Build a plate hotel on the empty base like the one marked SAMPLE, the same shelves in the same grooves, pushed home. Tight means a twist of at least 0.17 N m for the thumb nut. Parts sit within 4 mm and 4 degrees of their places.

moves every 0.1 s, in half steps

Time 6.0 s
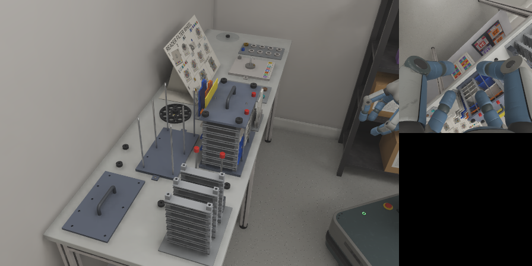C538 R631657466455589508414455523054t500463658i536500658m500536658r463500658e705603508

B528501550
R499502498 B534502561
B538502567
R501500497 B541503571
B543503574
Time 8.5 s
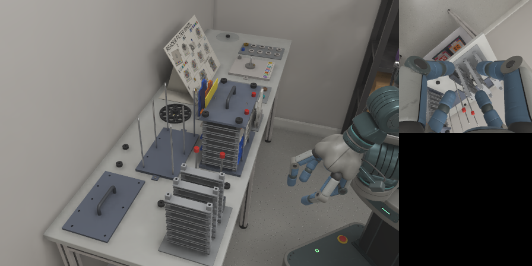C538 R566657404455589505412455516054t500463658i536500658m500536658r463500658e636603451

B540497436
B535497445
B528498456
B521499469
R504498498 B514499481
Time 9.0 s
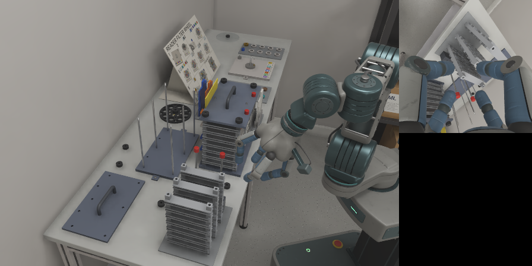C538 R536658422457589514417455534054t500463658i536500658m500536658r463500658e614603454

B506499492
hold
R504498498
hold
hold
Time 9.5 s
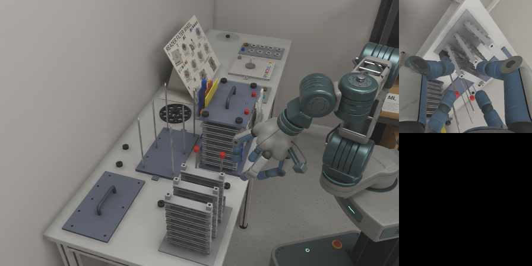C538 R535658422457589514418455534054t500463658i536500658m500536658r463500658e612603454

hold
R469512490498510505500 B500500500
R436526478492524512500
R417530471484548522500
R415526470474566531500
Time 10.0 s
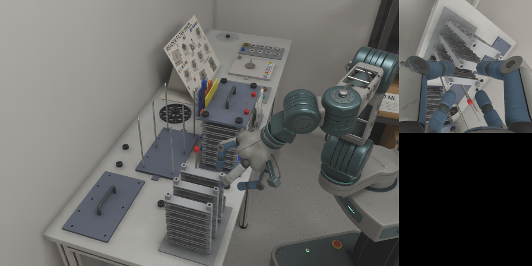C538 R524662419452586518430450551054t500463658i536500658m500536658r463500658e606603447

R409530468467566530500
R408538469463554525500
R435550481470534517500
R472554491482516510500
R494534496492506506500
